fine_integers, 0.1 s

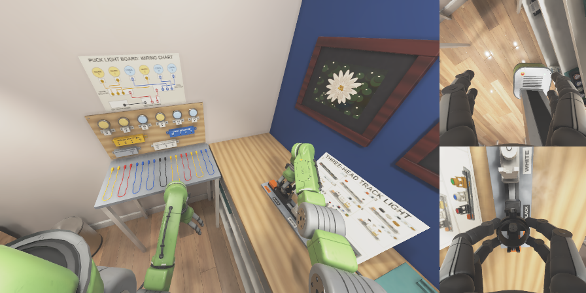R 675 -233 126, 1 -1 -100, -52 85 -1, 38, tips 19 -27 146, 18 28 145, -18 28 145, -18 -26 145. L 390 244 78, 0 0 -100, 0 -100 0, 126, tips 18 74 147, 18 -74 147, -18 -74 147, -18 74 147. Base. Camera 116 19 795, 77 17 -62, 22 -98 0
67480,-23324,12578,-8553,30201,-152,3845,1871,-2651,14563,1842,2794,14542,-1842,2754,14544,-1842,-2641,14530,38964,24375,7838,-31393,59,-35,12610,1842,7400,14657,1842,-7408,14653,-1842,-7408,14653,-1842,7408,14653,0,0,0

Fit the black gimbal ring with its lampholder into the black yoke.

67292,-23329,10775,-8571,30239,-132,2374,1728,574,13158,2142,-1806,12042,-1542,-1851,12153,-1542,1760,12234,38991,24373,7813,-31380,61,-17,12610,1842,7401,14657,1842,-7410,14653,-1842,-7410,14653,-1842,7409,14653,-8,-14,-2
